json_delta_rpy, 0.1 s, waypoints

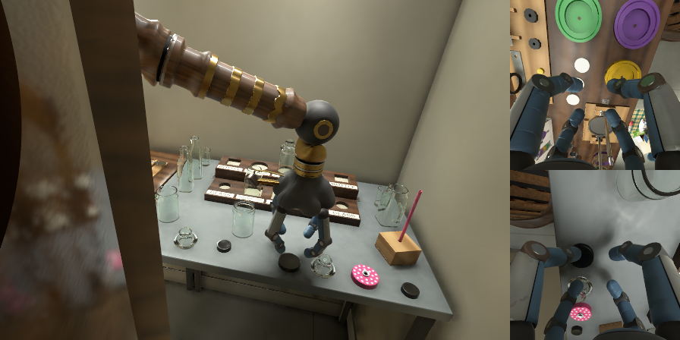R 410 -281 54, 1 0 -100, 67 -74 0, 67, tips 0 -43 179, 43 0 179, 0 44 179, -43 0 179. L 574 355 167, 0 0 -100, -71 -71 0, 59, tips 0 39 179, 40 0 179, 0 -39 179, -39 0 179. Base. Camera -99 -190 493, 88 3 -47, 7 -99 7

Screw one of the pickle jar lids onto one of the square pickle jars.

{"right": {"position": {"x": -25.5, "y": 7.7, "z": -13.2}, "rotation": {"roll": 0.0, "pitch": 0.5, "yaw": -3.0}, "grip": 0.35, "thumb": {"thumb_x": 0.0, "thumb_y": 0.4, "thumb_z": -0.1}, "index": {"index_x": 1.1, "index_y": 0.0, "index_z": -0.9}, "middle": {"middle_x": 0.0, "middle_y": 0.6, "middle_z": -0.1}, "ring": {"ring_x": -0.4, "ring_y": 0.0, "ring_z": -0.9}}, "left": {"position": {"x": 0.3, "y": -0.3, "z": 0.4}, "rotation": {"roll": 0.1, "pitch": -0.1, "yaw": 0.3}, "thumb": {"thumb_x": 0.0, "thumb_y": 0.2, "thumb_z": 0.1}, "index": {"index_x": 0.4, "index_y": 0.0, "index_z": 0.1}, "middle": {"middle_x": 0.0, "middle_y": -0.3, "middle_z": 0.1}, "ring": {"ring_x": -0.3, "ring_y": 0.0, "ring_z": 0.1}}, "base": {"forward": 0.5, "left": -0.2, "turn_left": 0.0}}
